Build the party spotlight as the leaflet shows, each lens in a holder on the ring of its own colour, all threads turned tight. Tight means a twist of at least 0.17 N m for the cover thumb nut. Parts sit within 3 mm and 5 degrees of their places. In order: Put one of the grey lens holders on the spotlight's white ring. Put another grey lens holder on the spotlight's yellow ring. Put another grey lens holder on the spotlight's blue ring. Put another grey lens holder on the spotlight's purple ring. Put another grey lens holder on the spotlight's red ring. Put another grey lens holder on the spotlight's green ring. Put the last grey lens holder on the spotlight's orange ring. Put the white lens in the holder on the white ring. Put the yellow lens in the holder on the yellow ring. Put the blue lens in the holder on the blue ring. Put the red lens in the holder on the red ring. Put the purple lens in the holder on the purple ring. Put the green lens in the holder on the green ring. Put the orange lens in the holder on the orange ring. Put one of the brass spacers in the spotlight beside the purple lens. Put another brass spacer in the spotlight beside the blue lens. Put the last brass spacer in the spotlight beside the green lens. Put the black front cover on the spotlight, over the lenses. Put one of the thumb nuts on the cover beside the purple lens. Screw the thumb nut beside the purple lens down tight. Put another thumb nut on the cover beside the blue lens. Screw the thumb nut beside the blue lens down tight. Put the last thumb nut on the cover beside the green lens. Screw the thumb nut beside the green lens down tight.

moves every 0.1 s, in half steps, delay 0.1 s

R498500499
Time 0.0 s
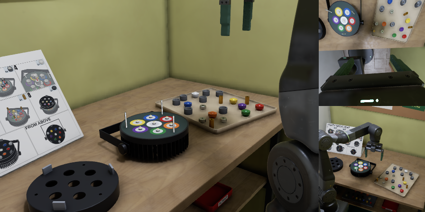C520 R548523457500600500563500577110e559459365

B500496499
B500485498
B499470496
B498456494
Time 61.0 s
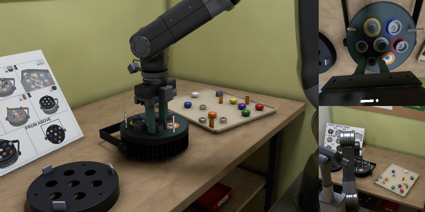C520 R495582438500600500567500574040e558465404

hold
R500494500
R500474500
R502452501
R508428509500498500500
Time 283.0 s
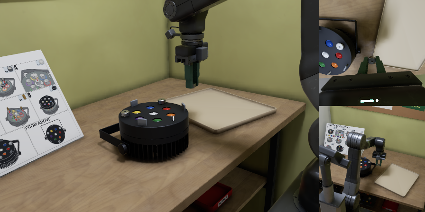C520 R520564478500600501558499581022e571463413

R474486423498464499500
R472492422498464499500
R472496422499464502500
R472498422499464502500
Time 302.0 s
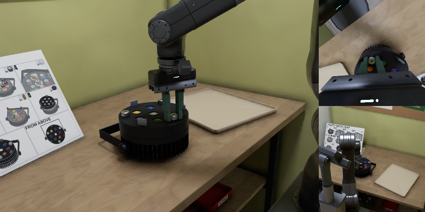C520 R505573436500600501402501481021e571461401

R501498498500604500500
R501498498500602500500
R500498500500602500500
R500498500502604501500
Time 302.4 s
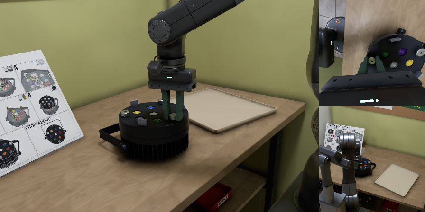C520 R505574436500600500417500556021e571461401

R500498500502604501500
R500498500502604501500
R500498500500604500500
R500498500500604500500
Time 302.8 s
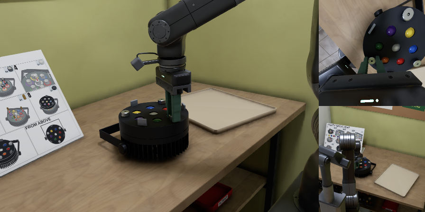C520 R505574436501600500481500598021e571461401

R500498500502604501500
R500498500502602501500
R500498500502602501500
R500498500502604501500
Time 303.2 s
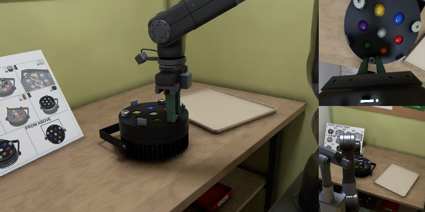C520 R505574436500600500556500583021e571461401

R500498500500604500500
R500498500500604500500
R500498500502604501500
R500498500502604501500
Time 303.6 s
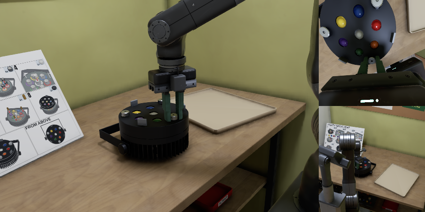C520 R505574436501600500598499519021e571461401

R500498500502602501500
R502498501499602502500
R502498501500604503500
R502498501502604501500
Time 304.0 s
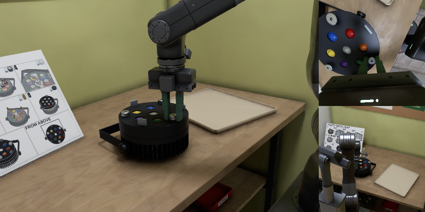C520 R505574436500600500583500444021e571461401

R502498501500604500500
R502498501500604500500
R502498501500604500500
R502498501500580500500
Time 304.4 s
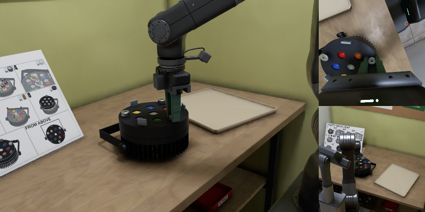C520 R505574436500600500518500402021e571461401

R502498501500538500500
hold
hold
R503498500502500501510
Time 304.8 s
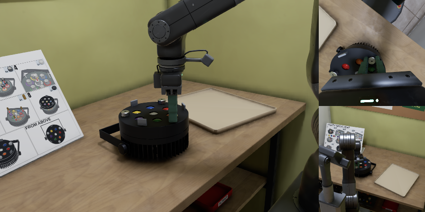C520 R505574436500600500492500400021e571461401

hold
hold
hold
R500498500
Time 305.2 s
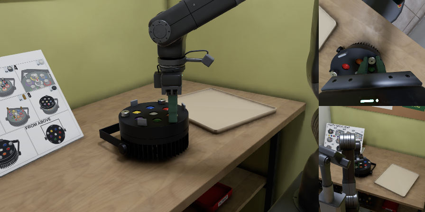C520 R505573436500600500491500400031e572461400

hold
R500500500500496500500
R503500500500484500500
R503500500500466500500
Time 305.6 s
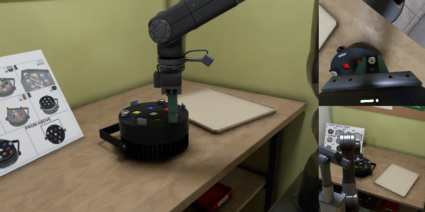C520 R505573436500600500494500400031e572461401

R500500500500434500500
R500500500500406500500
R503498500500394500500
R503498500501392498500
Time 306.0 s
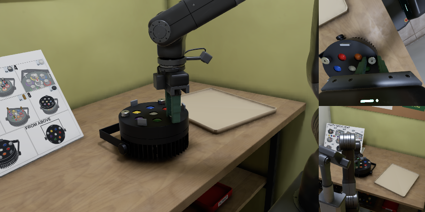C520 R505574436500600500548500412031e572461400

R500500500501392498500
R500500500498392499500
R502498501498392499500
R502498501500392500500
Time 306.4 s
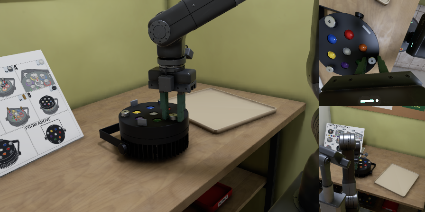C520 R505574436500600500597500475031e571461401

R501500498500392500500
R501500498500392500500
R500500500500392500500
R502498501500392500500
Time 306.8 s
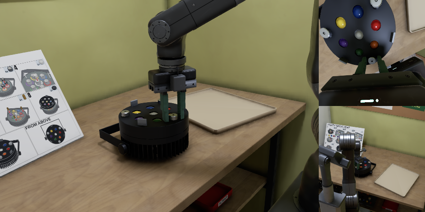C520 R505574436500600500584500554031e571461401

R503498500500392500500
R503500500500392500500
R500500500500392500500
R500500500501392498500
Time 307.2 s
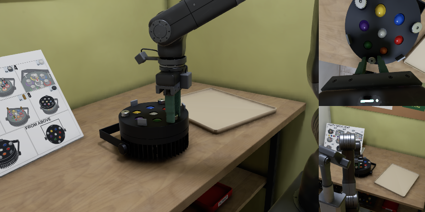C520 R505574436500600500517500598031e572461401

R500498500501392498500
R503498500500392500500
R503500500500392500500
R502500501500392500500
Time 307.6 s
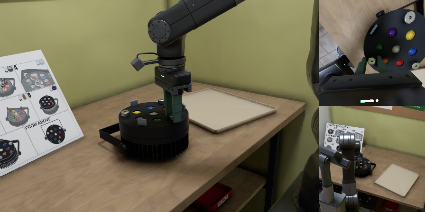C520 R505573436500600500440500580031e572461400

R500500500500392500500
R500498500500392500500
R501498498500392500500
R503500500500392500500
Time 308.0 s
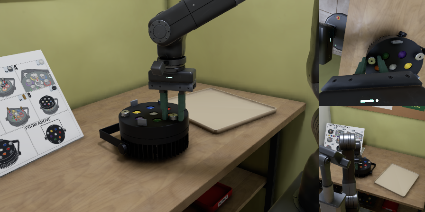C520 R505573436500600500401500510031e572461401

R502500501500392500500
R500500500500392500500
R500498500500392500500
R503498500500398500500
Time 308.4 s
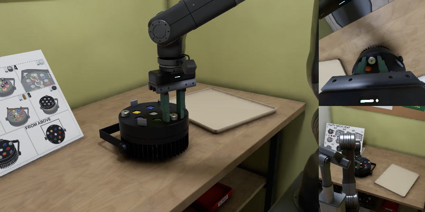C520 R505574436500600500425500434031e571461401

R503500500500438500500
R500500500500478500500
hold
hold
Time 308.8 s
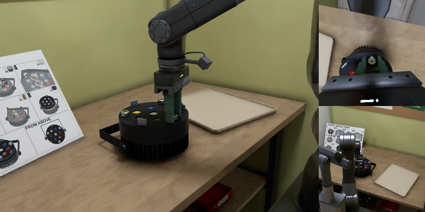C520 R505574436500600500456500410031e571461401

R503500500500502500469
hold
hold
hold
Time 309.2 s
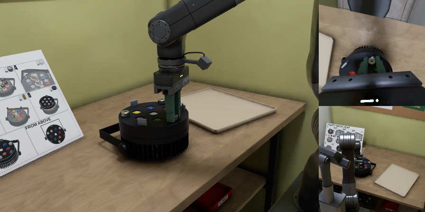C520 R505574436500600500455500411022e571461401

R500498500500506500500
R500498500500544500500
R500498500502584501500
R500498500502600501500
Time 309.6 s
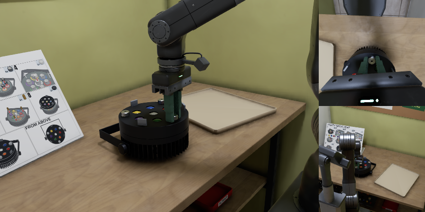C520 R505574436500600500429500430021e571461401

R500498500500602500500
R500498500500602500500
R500498500500604500500
R500498500500604500500
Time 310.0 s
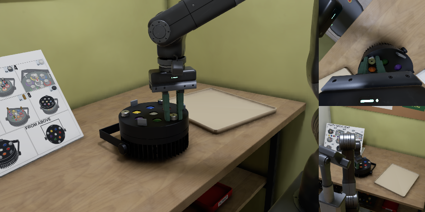C520 R505574436500600500400500501021e571461401

R500498500502604501500
R500498500502604501500
R500498500500602500500
R500498500500602500500
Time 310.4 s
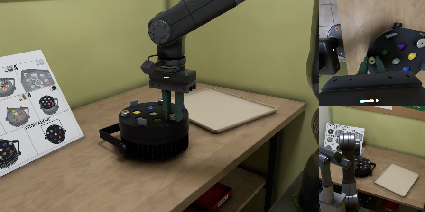C520 R505574436501600500430500571021e571461401

R500498500500604500500
R500498500502604501500
R500498500502604501500
R500498500500604503500
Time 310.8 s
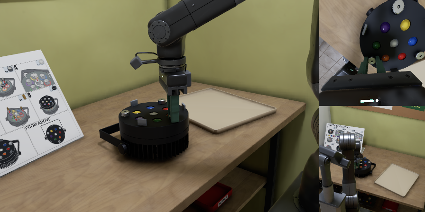C520 R505574436501600500501500600021e571461401

R500498500500604503500
R500498500500604500500
R500498500500602500500
R500498500500602500500
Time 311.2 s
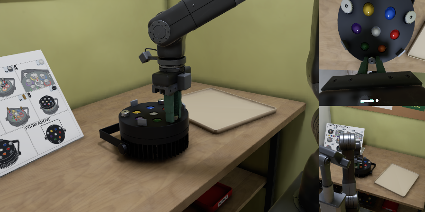C520 R505574436500600500571500570021e571461401

R500498500502604501500
R500498500502604501500
R500498500500604500500
R500498500500604500500
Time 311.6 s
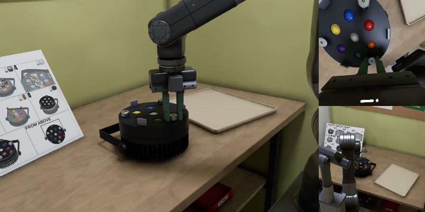C520 R505574436500600500600500499021e571461401

R500498500502604501500
R500498500502604501500
R500498500500602500500
R500498500499602502500
